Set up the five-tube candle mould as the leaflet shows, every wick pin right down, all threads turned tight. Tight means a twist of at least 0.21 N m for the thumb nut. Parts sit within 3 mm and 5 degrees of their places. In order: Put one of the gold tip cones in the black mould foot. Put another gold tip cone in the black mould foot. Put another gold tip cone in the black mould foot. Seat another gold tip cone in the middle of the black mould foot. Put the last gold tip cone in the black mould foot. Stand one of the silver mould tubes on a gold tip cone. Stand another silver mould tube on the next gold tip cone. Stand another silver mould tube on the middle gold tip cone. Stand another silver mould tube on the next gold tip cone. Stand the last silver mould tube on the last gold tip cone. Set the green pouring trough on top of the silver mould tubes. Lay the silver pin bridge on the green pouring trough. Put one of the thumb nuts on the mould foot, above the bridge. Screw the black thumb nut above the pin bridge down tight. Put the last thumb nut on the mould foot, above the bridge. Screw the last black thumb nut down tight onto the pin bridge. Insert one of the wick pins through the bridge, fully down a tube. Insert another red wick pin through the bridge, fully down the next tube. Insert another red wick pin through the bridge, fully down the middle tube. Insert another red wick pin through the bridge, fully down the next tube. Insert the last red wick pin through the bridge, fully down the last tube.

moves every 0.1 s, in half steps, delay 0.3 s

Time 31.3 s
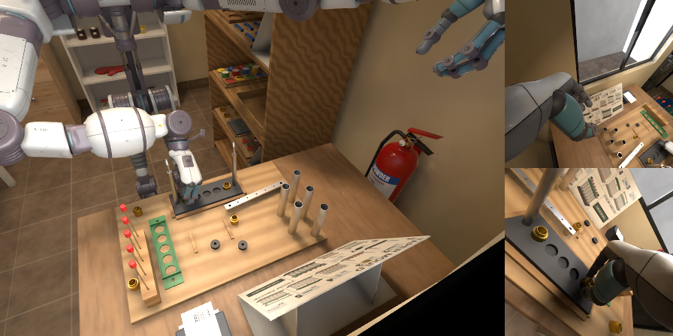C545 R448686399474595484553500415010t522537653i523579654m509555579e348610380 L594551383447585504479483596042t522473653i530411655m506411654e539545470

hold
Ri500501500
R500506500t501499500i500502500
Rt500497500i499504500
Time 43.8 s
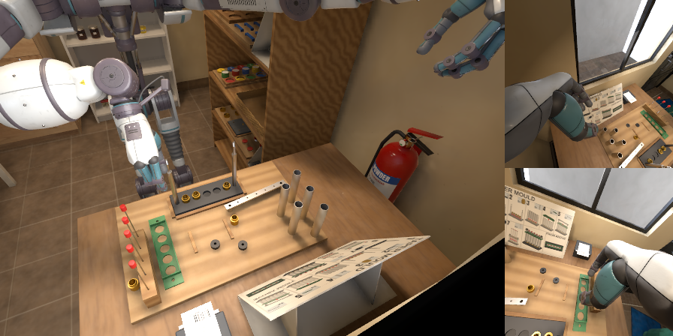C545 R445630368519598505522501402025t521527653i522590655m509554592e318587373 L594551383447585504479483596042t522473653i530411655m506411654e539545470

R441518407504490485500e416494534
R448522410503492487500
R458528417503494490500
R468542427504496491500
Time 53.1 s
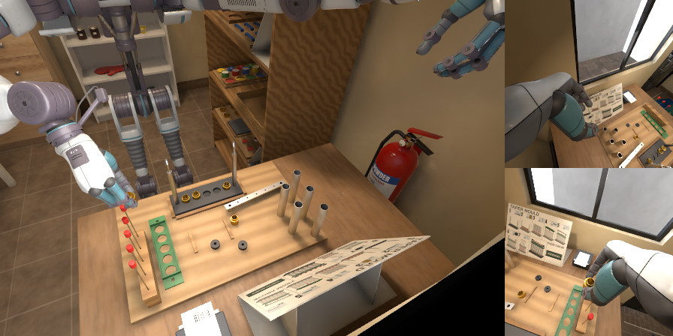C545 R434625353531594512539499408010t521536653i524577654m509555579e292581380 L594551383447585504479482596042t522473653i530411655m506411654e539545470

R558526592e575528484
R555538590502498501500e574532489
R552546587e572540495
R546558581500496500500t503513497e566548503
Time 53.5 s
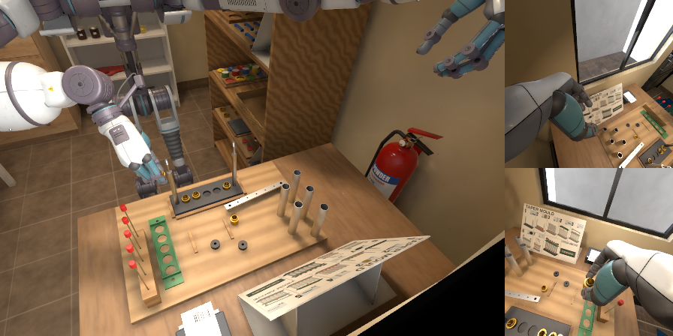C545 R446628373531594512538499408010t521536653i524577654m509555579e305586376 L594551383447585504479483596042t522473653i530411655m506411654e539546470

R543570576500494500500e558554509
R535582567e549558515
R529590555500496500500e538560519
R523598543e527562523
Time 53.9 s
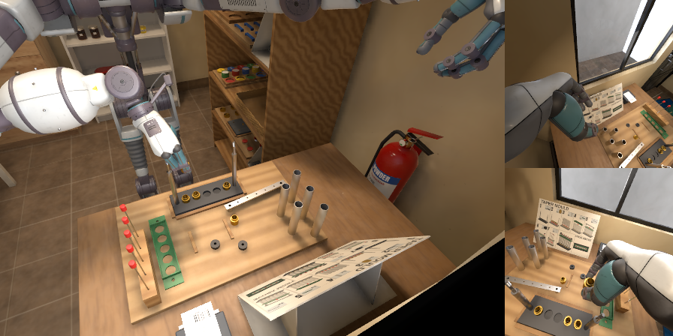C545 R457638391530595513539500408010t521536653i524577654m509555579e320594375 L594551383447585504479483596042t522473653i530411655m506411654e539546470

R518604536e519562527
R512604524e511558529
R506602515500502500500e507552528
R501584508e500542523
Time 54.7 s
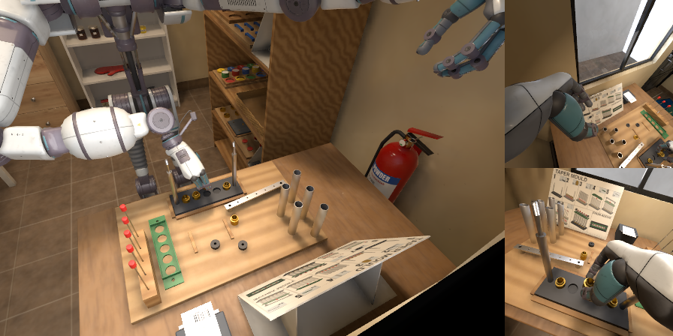C545 R466678407529595514541501409010t522536653i524577654m509555579e331618384 L594551383447585504479483596042t522473653i530411655m506411654e539546470

hold
R497508498500502497500
R495518494502502497500
R495520496
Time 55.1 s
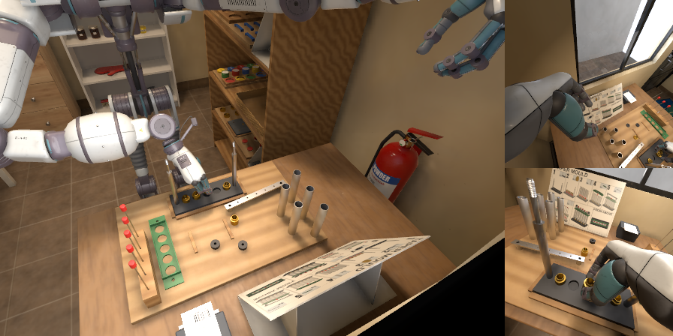C545 R466682407529595514541500409010t522536653i524577654m509555579e331620385 L594551383447585504479483596042t522473653i530411655m506411654e539545470

R497514498
R500514500e500500500
R500514500
hold
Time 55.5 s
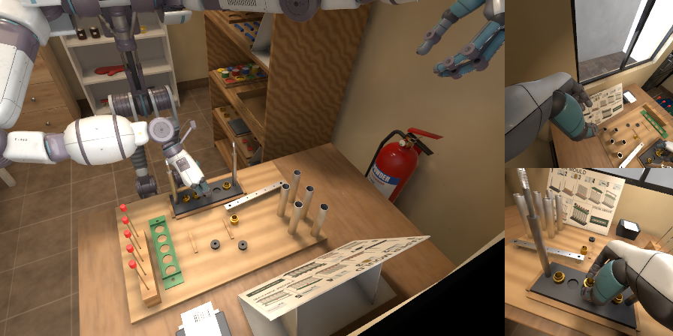C545 R465685406530594514541501409010t522536653i524577654m509555579e329622387 L594551383447585504479483596042t522473653i530411655m506411654e539546470

Rt500514497
hold
hold
R497494500
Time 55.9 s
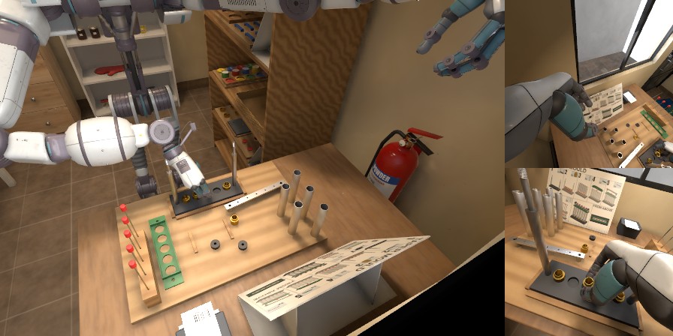C545 R465686407531594514541501409010t523536653i524577654m509555579e329622387 L594551383447585504479483596042t522473653i530411655m506411654e539545470

R496484505
R491486518498500499500
R485492529
R484502531e494506505
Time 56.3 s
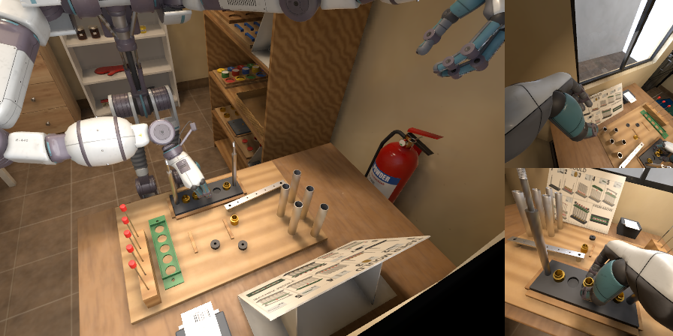C545 R465686407530594515540501409010t522536653i524577654m509555579e329622387 L594551383447585504479482596042t522473653i530411655m506411654e539546470

R490504523
R496512512
R498518506t500510497i501491497
Rt500503499i500497499
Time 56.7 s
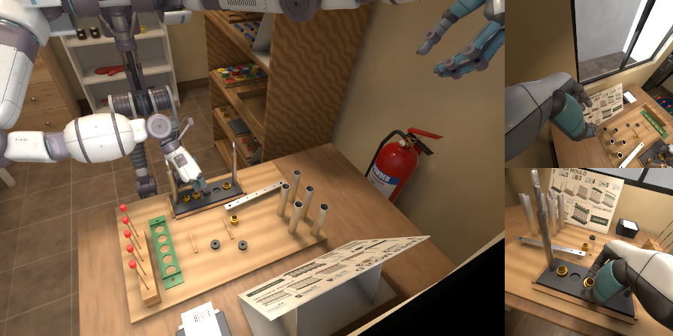C545 R463684411531594514540500409010t522536653i524577654m509555579e328623388 L594551383447585504479483596042t522473653i530411655m506411654e539546470

Rt500499500i500501500
hold
R500506500t500499500
Rt500499500i500501500
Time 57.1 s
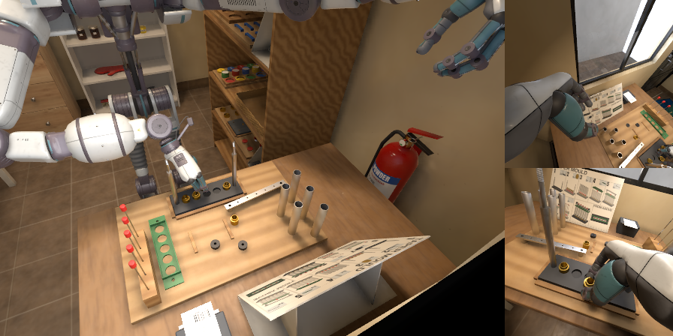C545 R462686413531594514540500409010t522536653i524578654m509555579e327624388 L594551383447585504479483596042t522473653i530411655m506411654e539545470

Rt500497500i500502500
Rt500492500i499507500m500499504
Rt500492500i499509500m500499508
Rt500495500i499507500m500498509
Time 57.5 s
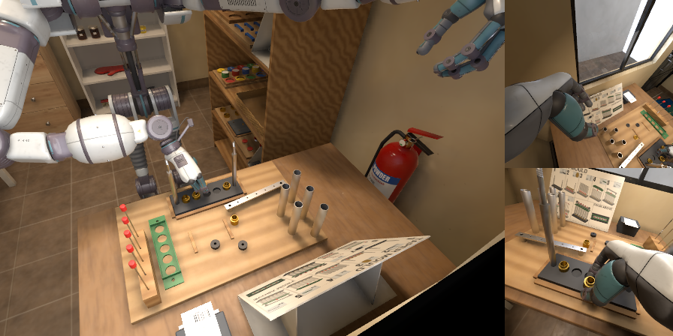C545 R462687413531594514540500409013t522534653i524579654m509555579e327624389 L594551383447585504479483596042t522473653i530411655m506411654e539545470

Rm499500508
Rm499500506
hold
hold
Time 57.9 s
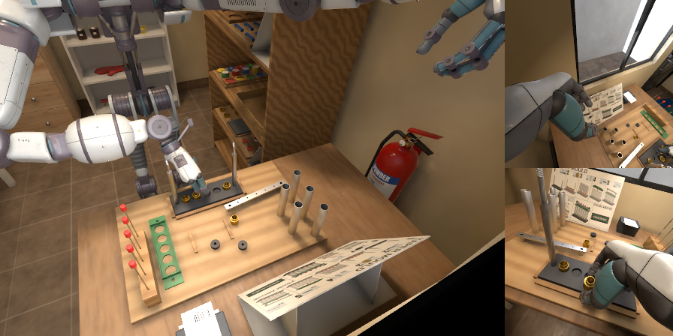C545 R462687413531594514540500409024t521527653i523588654m509554586e327624389 L594551383447585504479483596042t522473653i530411655m506411654e539545470

Rm500501501
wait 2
R500494500m500500501
R500488500t500502500
R498490499t500505500i500496500
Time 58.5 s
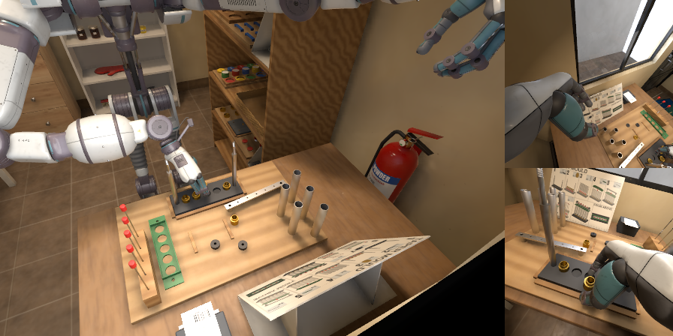C545 R462687413531594514540500409025t521526653i523589654m508554592e327624389 L594551383447585504479483596042t522473653i530411655m506411654e539545470

R497496500t500505500
R499500502t500505500
Rt500504500i500496500
Rt500504500
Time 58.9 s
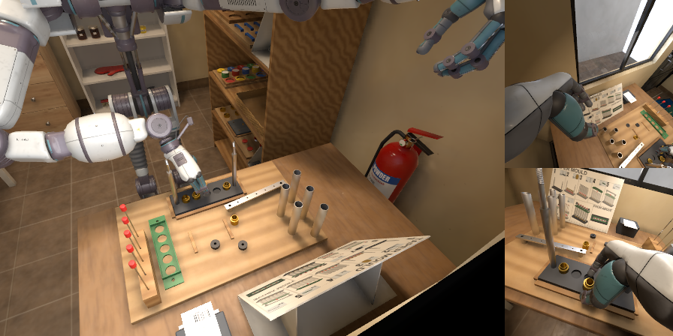C545 R462685413531594514540500409021t521529653i523587654m508554593e327624388 L594551383447585504479483596042t522473653i530411655m506411654e539545470

Rt500504500i500496500
Rt500504500i501496500
Rt500504500
Rt499505500i500496500
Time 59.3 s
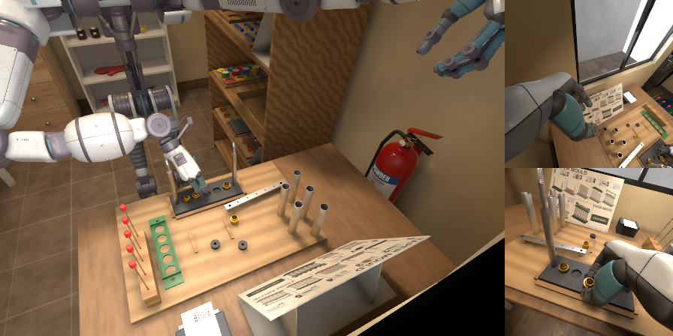C545 R462685413531594514540500409014t522534653i523583654m508554593e327624388 L594551383447585504479483596042t522473653i530411655m506411654e539545470

Rt500502499i500498499
Rt501507498i501493498m500500497
Rt501512496i502488497m500499496
Rt501514496
Ri501488497m500500496
Ri501487497m500500496
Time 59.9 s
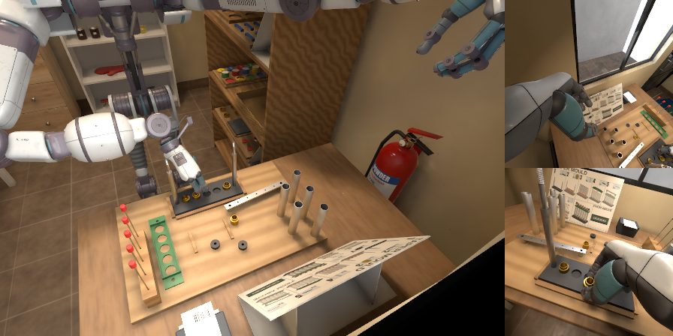C545 R462685413531594514540500409010t522537653i523580654m508554592e327624388 L594551383447585504479483596042t522473653i530411655m506411654e539545470

Rm500500496
Rm500500496
hold
R500500500i502487496m500500496
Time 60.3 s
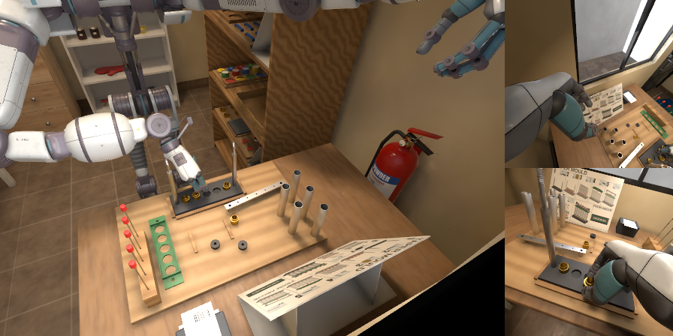C545 R462685413531594514540500409008t521539653i523580655m508554587e327624388 L594551383447585504479483596042t522473653i530411655m506411654e539545470

hold
R501498498m500501497
R504490495
R506482489
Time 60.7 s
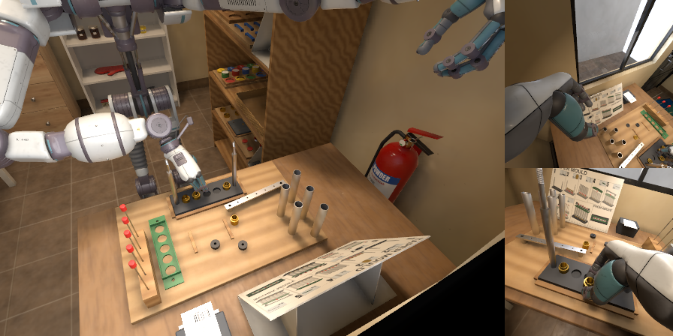C545 R462685413531594514540500409008t521538653i523580655m509554583e327624388 L594551383447585504479483596042t522473653i530411655m506411654e539545470

R508484483t502513497m500501498e504484488
R511488479e506484489
R513494477e506488492
R512496481
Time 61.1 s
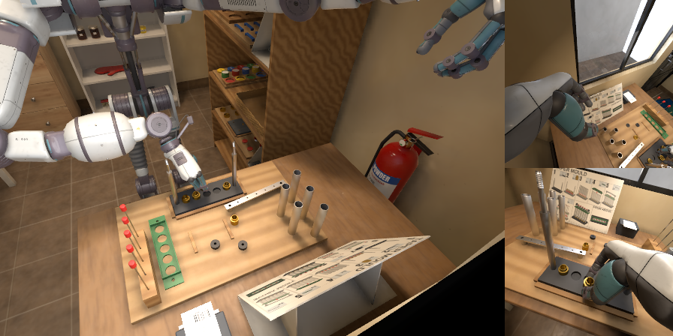C545 R462683412531594514541500409008t521538653i523579655m509555580e328623388 L594551383447585504479483596042t522473653i530411655m506411654e539545470

R506500489
hold
hold
R500498500
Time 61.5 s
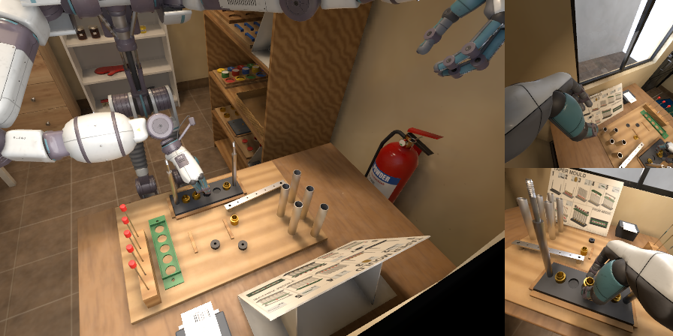C545 R465682408531594514540500409009t521538653i523579654m509556578e329620386 L594551383447585504479483596042t522473653i530411655m506411654e539545470

R500500500
R500508500498500499500
R502516501
R502518501
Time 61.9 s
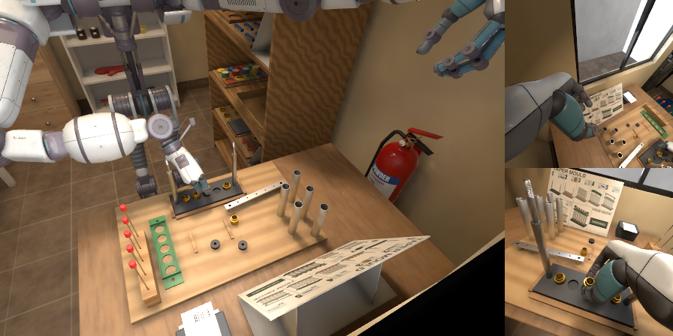C545 R465682407531594514541500409009t521538653i523579654m509556578e329620386 L594551383447585504479483596042t522473653i530411655m506411654e539545470

R500516500
R498514499
R498512499
R500508500
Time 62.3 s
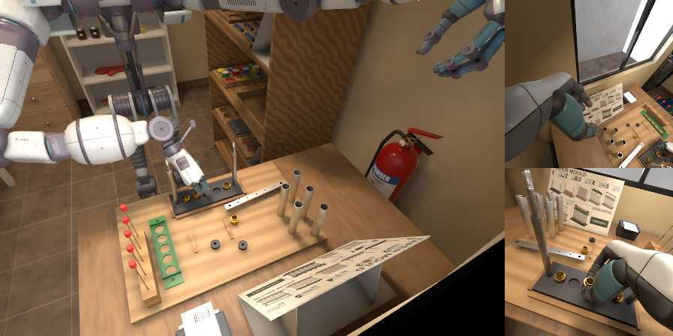C545 R465684407531594513541499409009t521538653i523579654m509556578e329622387 L594551383447585504479483596042t522473653i530411655m506411654e539545470

hold
hold
hold
R500494500497500500500e505492494
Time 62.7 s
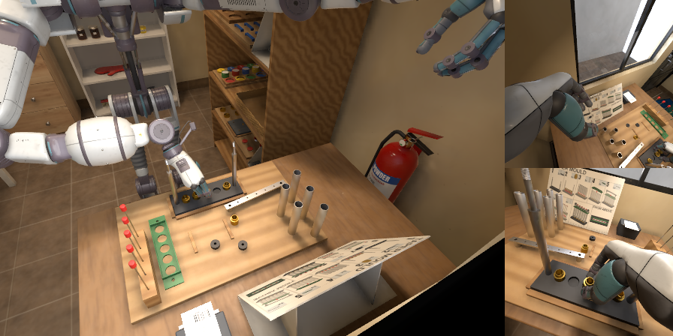C545 R465686407531594513541499409009t522538653i523579654m509556578e329623388 L594551383447585504479483596042t522473653i530411655m506411654e539545470

R500484503
R497482510
R491490521
R487498530
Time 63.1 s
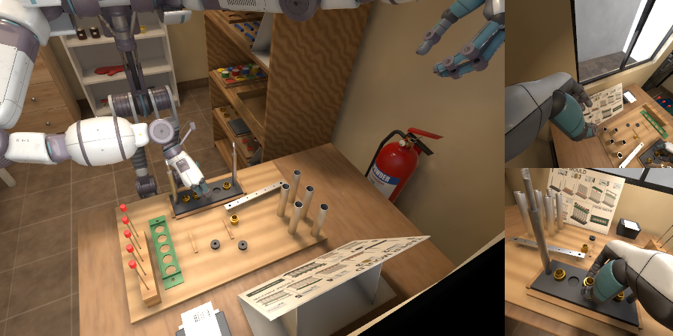C545 R465686407531594513541500409009t522538653i523579654m509556578e329622387 L594551383447585504479482596042t522473653i530411655m506411654e539545470

R487500530
R490504520499500502500
R496508512
R499514504e503500500
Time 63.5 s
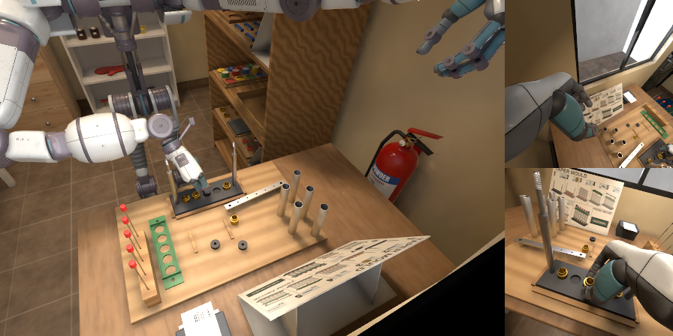C545 R464684411531594512541499409009t522538653i523579654m509556578e329623388 L594551383447585504479483596042t522473653i530411655m506411654e539545470

R499516502t501510497i501491497
Rt500503499i500497499
Rt499500500i500501500
Rt500499500
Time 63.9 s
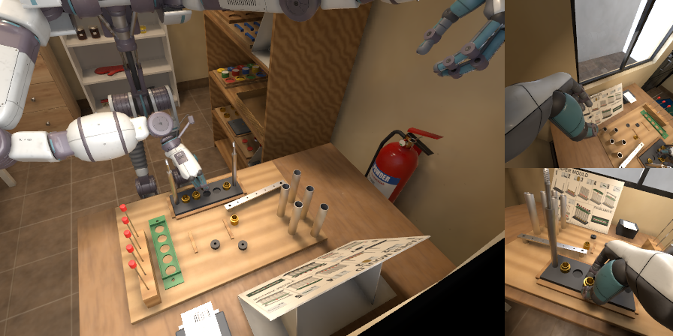C545 R462685414531594512541498409009t522538653i523579654m509556578e329624388 L594551383447585504479483596042t522473653i530411655m506411654e539545470

Rt500499500i500501500
Rt500499500
Rt500497500i500503500
Rt500491500i499506500m500499504
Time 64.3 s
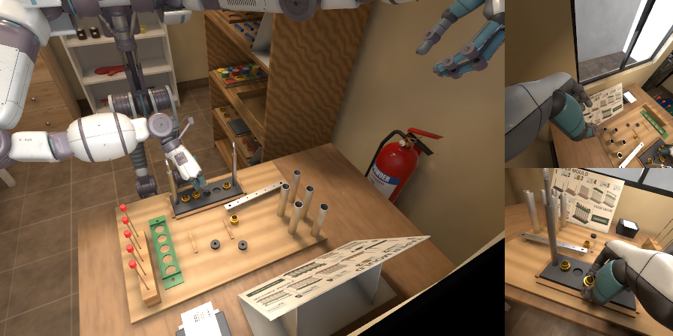C545 R462686414531594512541498409011t522537653i523581654m509556578e328624389 L594551383447585504479482596042t522473653i530411655m506411654e539546470

Rt500490500i499508500m500498508
Rt500493500i499505500m500499510
Rm500499509
Rm500500506
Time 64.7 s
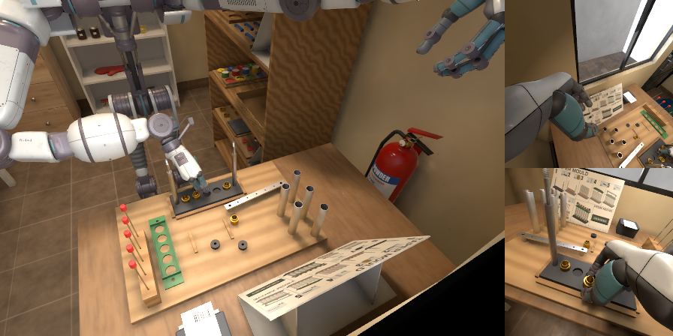C545 R462686414531594512541498409016t522533653i523584654m509555579e329624389 L594551383447585504479483596042t522473653i530411655m506411654e539545470

hold
Rm500501502
Rm500501502
hold
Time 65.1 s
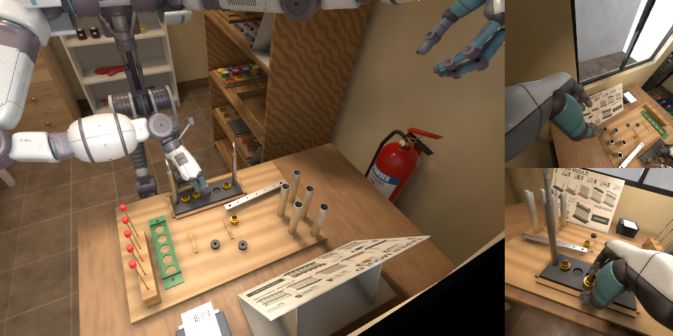C545 R462687414531594512541498409025t522526653i522589654m509553590e329624389 L594551383447585504479483596042t522473653i530411655m506411654e539545470

hold
R503496500t500501500
R503490500t500502500i500499500
Rt500505500i501496500
Ri500496500
R500500500t499504500i500496500
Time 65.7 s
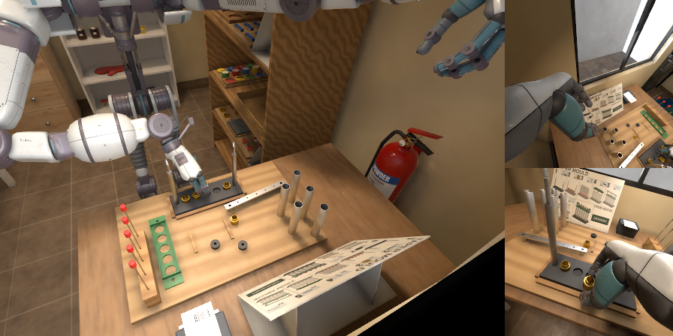C545 R462686414531594512541498409025t522526653i522589654m509554593e329624388 L594551383447585504479483596042t522473653i530411655m506411654e539545470

Rt499504500i500496500
Rt500504500
Rt500504500i500496500
Rt500504500i500496500
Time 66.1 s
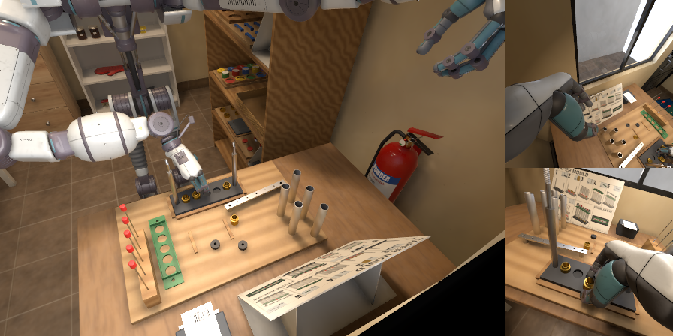C545 R463685414531594512541498409019t522531653i522586654m509554593e329624388 L594551383447585504479483596042t522473653i530411655m506411654e539545470

Rt500504500i500496500
Rt500504500i501496500
Rt500502499i500498499
Rt501507498i501493498m500500497
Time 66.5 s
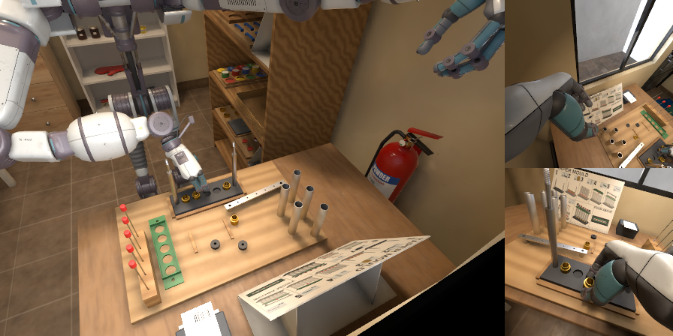C545 R463685414531594512541498409012t521535653i523581655m509554593e329624388 L594551383447585504479483596042t522473653i530411655m506411654e539545470

Rt501512496i502488496m500499496
Rt501513497i502487497
Rt501513497m500500496
Rm500500496
Rm500500496
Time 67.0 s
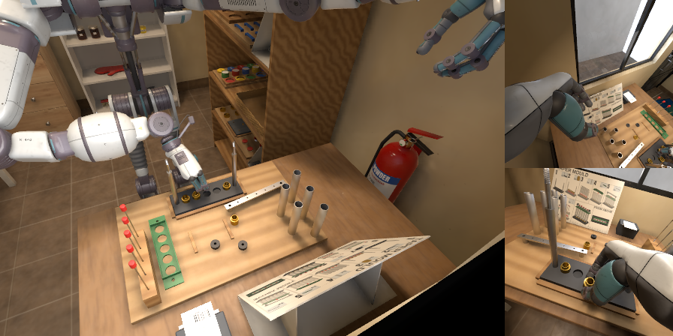C545 R463685414531594512541498409008t522538653i524579654m509554590e329624388 L594551383447585504479483596042t522473653i530411655m506411654e539545470

Rm500500496
hold
Rm500500496
hold
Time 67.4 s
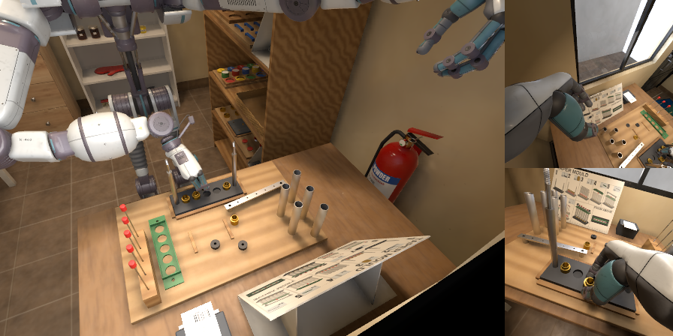C545 R463685414531594512541498409008t521538653i523579655m509554585e329624388 L594551383447585504479483596042t522473653i530411655m506411654e539545470

Rm500500497
R502490494
R505482486m500501498
R507482480
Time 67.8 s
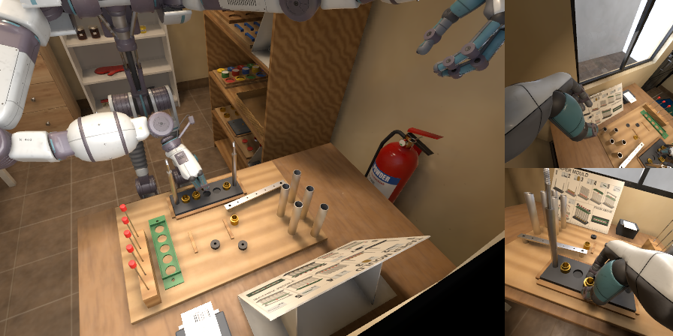C545 R463685414531594512541498409008t521538653i523579655m509554581e329624388 L594551383447585504479483596042t522473653i530411655m506411654e539545470

R509490479
R510494477
R510496477e503488492
Re500490493
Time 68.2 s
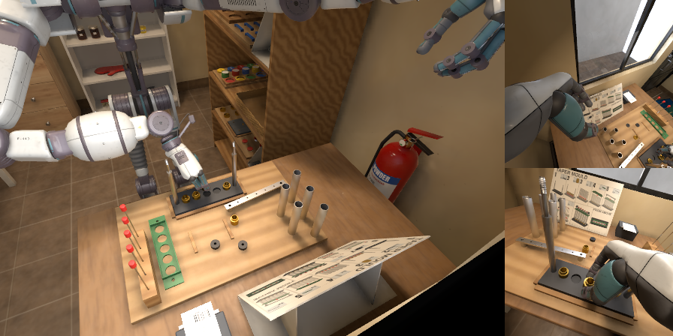C545 R464682411531594512541498409009t521538653i523579655m509555579e329623387 L594551383447585504479483596042t522473653i530411655m506411654e539545470

R501500496
hold
hold
R500506500
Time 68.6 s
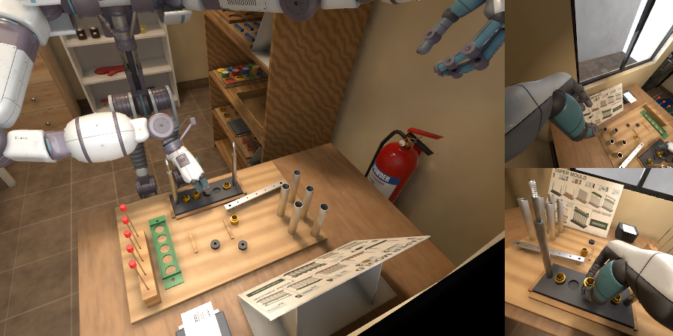C545 R465682407531594512541498409009t521538653i523579655m509555579e330620386 L594551383447585504479483596042t522473653i530411655m506411654e539545470

R500516500499500502500
R502520501
R503514500
R500512500
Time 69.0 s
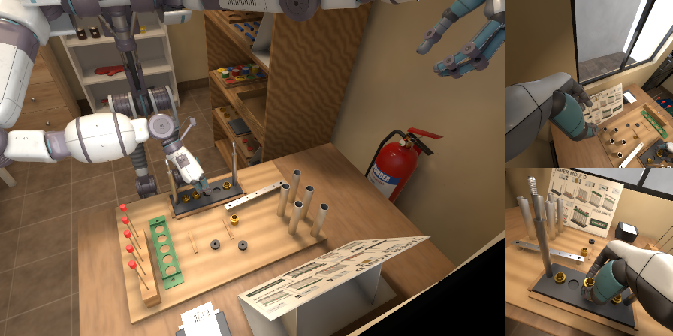C545 R465683407530595512541498409009t521538653i523579655m509555579e330621386 L594551383447585504479483596042t522473653i530411655m506411654e539545470

R500512500
hold
R500506500
R500506500
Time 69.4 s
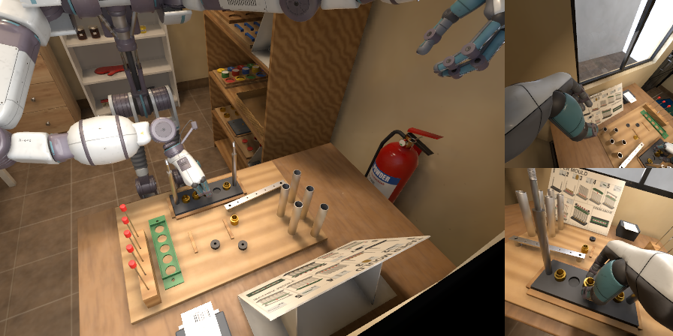C545 R465686407530595511541498409009t521538653i523579655m509555579e330623387 L594551383447585504479483596042t522473653i530411655m506411654e539545470

hold
Rt501509497i501490497
Rt500503499i500497499
Rt500499500i500501500
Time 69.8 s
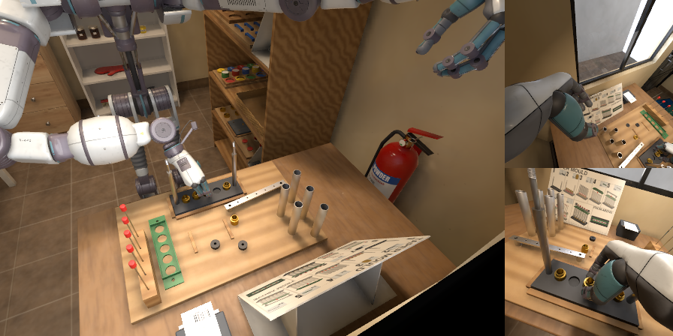C545 R465686408530595512541498409009t521538653i523579655m509555579e330623387 L594551383447585504479483596042t522473653i530411655m506411654e539545470

hold
Rt500498500
Ri500500499
Rt500496501i500502500
